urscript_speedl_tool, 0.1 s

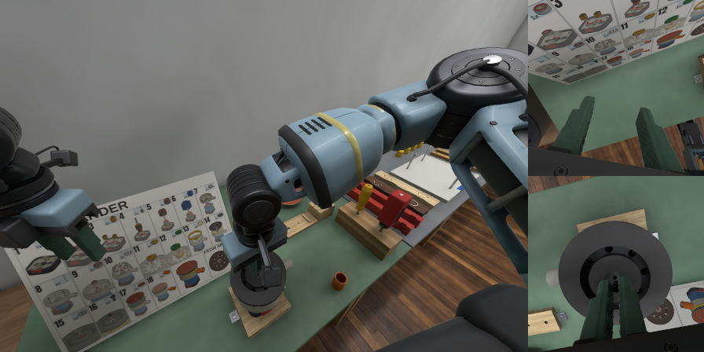R -14 393 204, 1 100 1, -85 2 -52, 8. L -306 287 176, 0 100 -1, 100 0 -5, 44. Base. Head -16 36. Camera 566, 0 59 80, 100 0 0

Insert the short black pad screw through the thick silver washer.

speedl(in_tool([0.000, 0.001, 0.003, 0.00, 0.00, 0.00]), a=5) # right
rq_move(255) # right
speedl(in_tool([0.000, 0.000, 0.000, 0.00, 0.00, 0.00]), a=5) # left
rq_move(152) # left
set_base([0.000, 0.000, 0.00])
set_head([0.00, 0.00])
